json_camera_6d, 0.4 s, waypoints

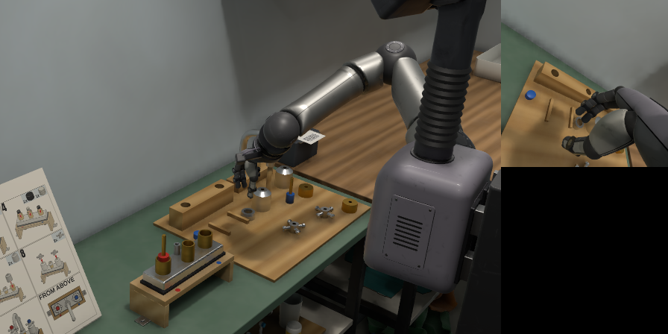R -10 44 1644, -9 89 44, -44 -43 79, 31, tips 13 17 105, 20 61 105, 5 61 105, -8 34 55. Base. Camera 928, 7 -89 -45
{"arm": {"position": [-0.010, 0.044, 1.644], "rotation": [-0.895, 0.119, -0.429, -0.435, -0.435, 0.788], "gripper": 0.031, "thumb": [0.013, 0.017, 0.105], "index": [0.020, 0.061, 0.105], "middle": [0.005, 0.061, 0.105], "ring": [-0.008, 0.034, 0.055]}, "base": [0.000, 0.000, 0.000]}

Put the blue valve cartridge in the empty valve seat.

{"arm": {"position": [0.080, -0.021, 1.792], "rotation": [-0.886, 0.147, -0.440, -0.458, -0.431, 0.778], "gripper": 0.031, "thumb": [0.013, 0.017, 0.105], "index": [0.020, 0.061, 0.105], "middle": [0.005, 0.061, 0.105], "ring": [-0.008, 0.034, 0.055]}, "base": [0.000, 0.000, 0.000]}
